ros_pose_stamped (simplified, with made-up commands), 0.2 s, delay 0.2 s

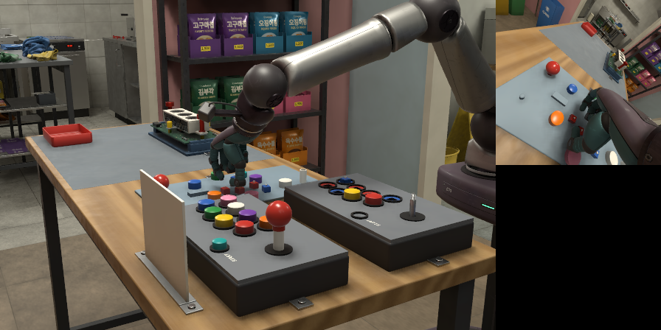R 673 -76 19, -1 0 -100, 17 -99 0, 20, tips 17 23 106, 17 71 107, 7 43 74, -10 41 66, -22 39 59. Camera 1038 922 363, -36 -89 -28, -92 38 -1
pose: {position: {x: 0.6734, y: -0.0764, z: 0.0189}, orientation: {x: 0.997, y: 0.083, z: -0.004, w: 0.001}}
gripper: {position: 0.0196}
thumb: {thumb_x: 0.0168, thumb_y: 0.0226, thumb_z: 0.1064}
index: {index_x: 0.0168, index_y: 0.0708, index_z: 0.1073}
middle: {middle_x: 0.0066, middle_y: 0.0434, middle_z: 0.0739}
ring: {ring_x: -0.0098, ring_y: 0.0407, ring_z: 0.0656}
little: {little_x: -0.0217, little_y: 0.0388, little_z: 0.0594}

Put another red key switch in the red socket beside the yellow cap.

pose: {position: {x: 0.6758, y: -0.0781, z: 0.0173}, orientation: {x: 0.996, y: 0.087, z: 0.002, w: 0.001}}
gripper: {position: 0.0195}
thumb: {thumb_x: 0.0168, thumb_y: 0.0224, thumb_z: 0.1066}
index: {index_x: 0.0166, index_y: 0.0709, index_z: 0.1073}
middle: {middle_x: 0.0066, middle_y: 0.0434, middle_z: 0.0740}
ring: {ring_x: -0.0098, ring_y: 0.0408, ring_z: 0.0649}
little: {little_x: -0.0215, little_y: 0.0388, little_z: 0.0595}
